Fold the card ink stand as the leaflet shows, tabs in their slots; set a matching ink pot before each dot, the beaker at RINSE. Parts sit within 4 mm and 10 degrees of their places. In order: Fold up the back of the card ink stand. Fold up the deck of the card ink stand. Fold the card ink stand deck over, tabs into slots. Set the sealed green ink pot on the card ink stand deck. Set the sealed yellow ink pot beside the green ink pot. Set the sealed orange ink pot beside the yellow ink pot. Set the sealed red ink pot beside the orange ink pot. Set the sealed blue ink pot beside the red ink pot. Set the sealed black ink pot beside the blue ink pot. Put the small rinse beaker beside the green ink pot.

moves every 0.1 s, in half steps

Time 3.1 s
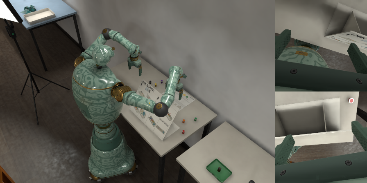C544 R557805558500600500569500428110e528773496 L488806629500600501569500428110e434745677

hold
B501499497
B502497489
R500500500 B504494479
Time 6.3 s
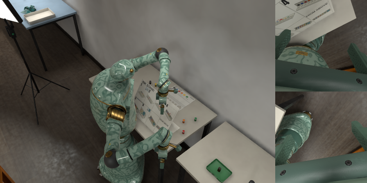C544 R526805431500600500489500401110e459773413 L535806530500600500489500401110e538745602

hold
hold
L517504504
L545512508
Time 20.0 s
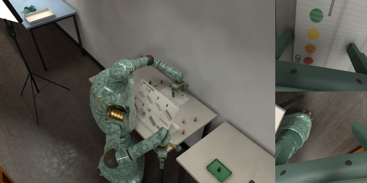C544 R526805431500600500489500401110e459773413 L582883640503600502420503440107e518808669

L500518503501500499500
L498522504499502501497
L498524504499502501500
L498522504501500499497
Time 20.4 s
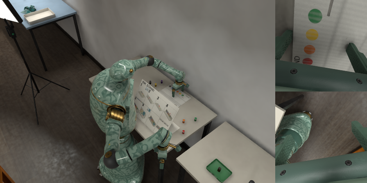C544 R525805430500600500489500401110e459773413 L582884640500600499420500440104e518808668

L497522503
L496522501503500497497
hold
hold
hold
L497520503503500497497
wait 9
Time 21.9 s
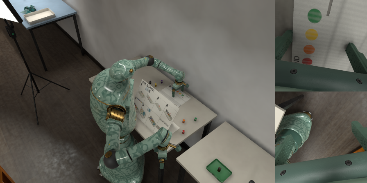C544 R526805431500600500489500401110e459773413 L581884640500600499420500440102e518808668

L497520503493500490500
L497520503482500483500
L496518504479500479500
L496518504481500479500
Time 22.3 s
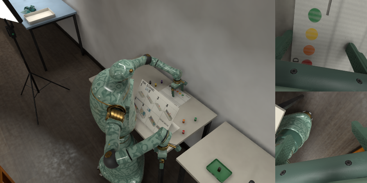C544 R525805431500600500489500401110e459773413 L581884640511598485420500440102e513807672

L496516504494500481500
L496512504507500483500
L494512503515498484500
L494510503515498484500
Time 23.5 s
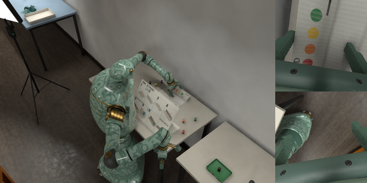C544 R525805430500600500489500401110e459773413 L580878638545589504427539444095e503804679

L493510501518500481497
L491512502517500482500
L493514504515500484497
L493514504515500487500
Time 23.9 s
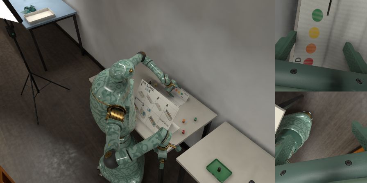C544 R525805430500600500489500401110e459773413 L578876637556582512433553448090e501805680

L496516504510500493497
hold
L498520507504502499497
hold
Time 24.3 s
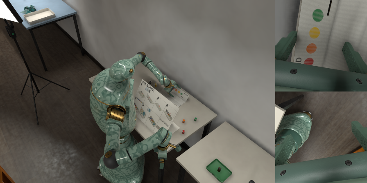C544 R525805431500600500489500401110e459773413 L578876637559580513435557450087e501806680

hold
L501522510509492513504
L505522512513486523500
L507522510515482529500e548516470
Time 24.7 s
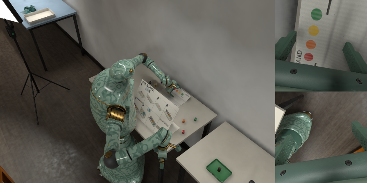C544 R526805431500600500489500401110e459773413 L579877638548585521432551448090e504808678

L507520510514484528500e547516469
L509520513504490523500
L513520515492496521511
L512522513488498519500
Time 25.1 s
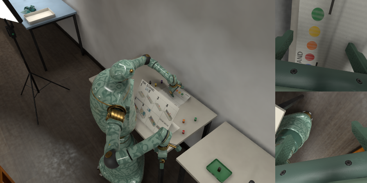C544 R526805431500600500489500401110e459773413 L580878639529593521426536443101e511809673

L507528507486500520504
L505528506485500519500
L501530504483500520500
L501530504483498520500
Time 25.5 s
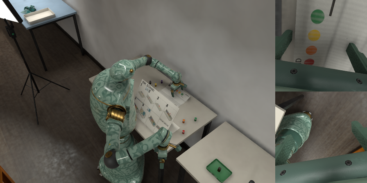C544 R526805431500600500489500401110e459773413 L581882640512599508421514440105e514809671

L500528503486498520497
L500528500491500514500
L500526500495500507497
L499524499499500501500
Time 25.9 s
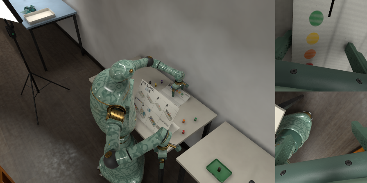C544 R525805431500600500489500401110e459773413 L581884640500600499420499439098e517810668

L497522500501498499497
hold
L497522500503500497497
hold
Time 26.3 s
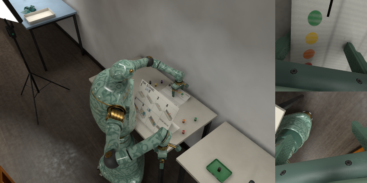C544 R525805431500600500489500401110e459773413 L580884640500600499420500440094e517810668

L499522501503498497497
hold
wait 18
L497518503505498493500
L496514504508498488500
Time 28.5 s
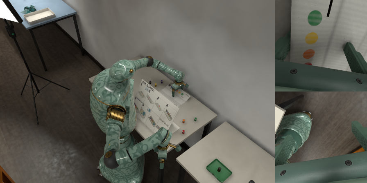C544 R526805431500600500489500401110e459773413 L580884640502600500421501439093e517810668

L496512504514498482500
L494510503518498478500
L494510503518498478497
L494510503517498480500
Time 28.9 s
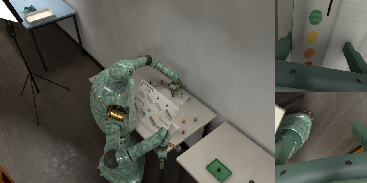C544 R525805431500600500489500401110e459773413 L580882639515598510422518440090e514809671

L494512503515498484497
L494514503514500485500
L494514503512500487497
L494514503512500487500
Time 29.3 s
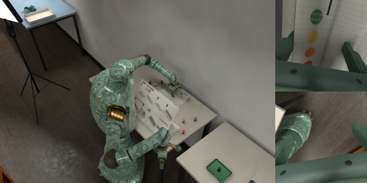C544 R526805431500600500489500401110e459773413 L579880639524596517425529441085e512809673

L494514503512500487497
L494514503512500487500
L494514503511500488497
L494516503509500489500
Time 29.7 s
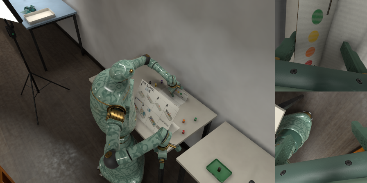C544 R526805431500600500489500401110e459773413 L578879638531592522428538443079e511809673

L494516503510500491497
L494516503510500491500
L496516504509500489497
L494516503509500489500
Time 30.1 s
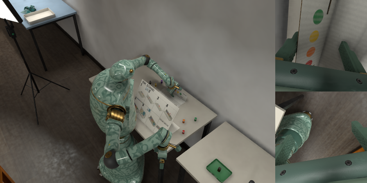C544 R525805431500600500489500401110e459773413 L577879637537589527430546445073e510810673

L496514504510500491497
L496516504509500492500
L497516505507500493500
L498516507
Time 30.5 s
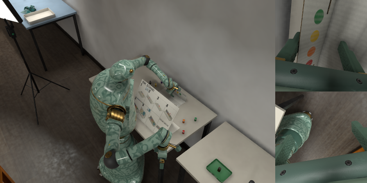C544 R526805431500600500489500401110e459773413 L577878637541586530433551446069e510811673

hold
hold
L497522505498500507500
L494526503492500512497
L493528501489502518500
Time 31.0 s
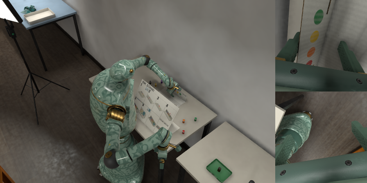C544 R526805431500600500489500401110e459773413 L577879637537589527431546445065e510810673

L493526501491502516495
L489526499494500511500
L490522501498500504495
L487520498503500500500
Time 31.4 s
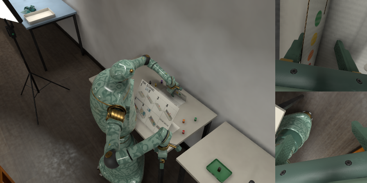C544 R526805431500600500489500401110e459773413 L576880636530593522427537443054e510810673

L489520499506500497494
L487520498506500497500
L489518499504500496495
L487520498504500496500
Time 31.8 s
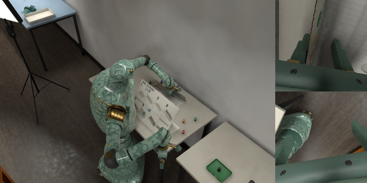C544 R526805431500600500489500401110e459773413 L575881635534591524429542444041e510810673

L489518499504500496495
L487520498506500497500
L489520499506500497496
L487520498506500497500
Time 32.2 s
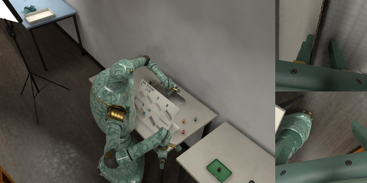C544 R526805431500600500489500401110e459773413 L574881634537589527431546445029e510811673

L489520499504500496492
hold
hold
hold
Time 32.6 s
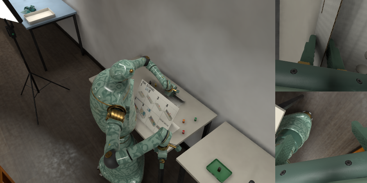C544 R526805431500600500489500401110e459773413 L573881634540587529432549446021e509812673

L498516507495500512504
L502516511489500521505
L506516513483500523500
L508516515483500523511
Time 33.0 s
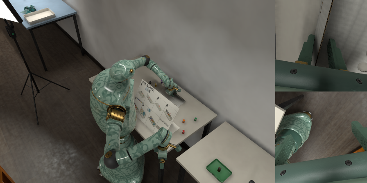C544 R526805431500600500489500401110e459773413 L574882634530593522427537443026e510810673

L512512516489500515500
L508512515495500507512
L512508516
L511508515503500500513
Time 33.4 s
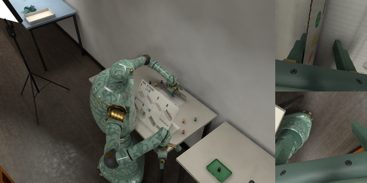C544 R526805431500600500489500401110e459773413 L576882636523596516424527441049e511809673

L513506518
L511504515504500499514
L513486515503500497500
L511466512500500500514
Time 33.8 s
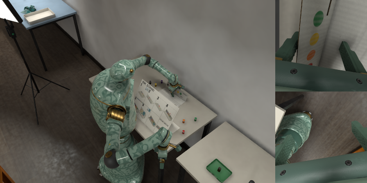C544 R526805431500600500489500401110e459773413 L578880639522596516424528441075e511809673

L508444509500500500500
L497438500500500500522
L471454480498500504500
L447478459492500509500
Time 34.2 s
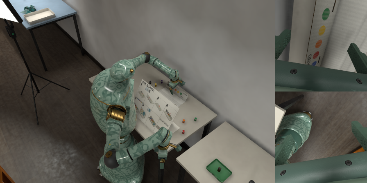C544 R526805431500600500489500401110e459773413 L577869638521597515424526440110e511804675

L431504447486500518500
L425524443483500523500
L435544451482500524500e502508496
L454556463483500523500
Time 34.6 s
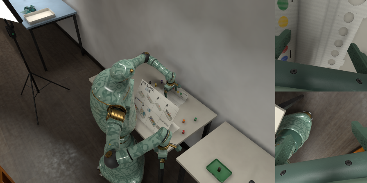C544 R526805431500600500489500401110e459773413 L563873627507600505422509439110e510805676

L474546480488500516500
L486528491
L495512497
L499504499
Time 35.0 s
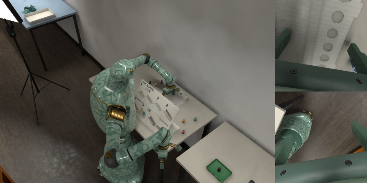C544 R526805431500600500489500401110e459773413 L559880624500600499421500438110e510807674

hold
hold
L500510500501498499500
L500520500
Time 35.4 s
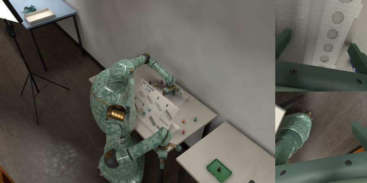C544 R526805431500600500489500401110e459773413 L559881624500600500422500438110e510807674

L500522500
L500518500500498500500
L499516501499498501500
L499520501498500504497
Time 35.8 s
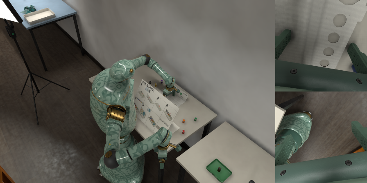C544 R526805431500600500489500401110e459773413 L560884624501600500422501437110e510809673

L499520501
L499520501497500505497
L500520503
L500520503496500504497
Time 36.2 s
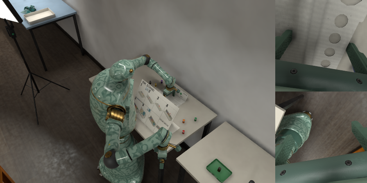C544 R525805431500600500489500401110e459773413 L560884624501600501422502437105e511809673

hold
L504502502499500501500
hold
hold
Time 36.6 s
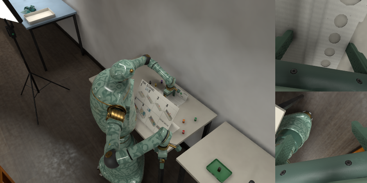C544 R526805431500600500489500401110e459773413 L561884625501600501422502437102e511809673

L497502500
hold
hold
L497498500
L497496500497498503500
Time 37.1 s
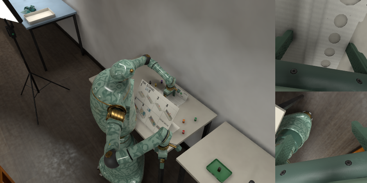C544 R526805431500600500489500401110e459773413 L561884625501600501422502437102e511809673

L499502499
L500508500
L499514499499500501500
L499518499498500504497
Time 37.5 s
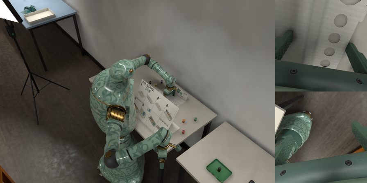C544 R526805431500600500489500401110e459773413 L561884625501600500423501436102e511809673

L499520499497500505500
hold
hold
hold
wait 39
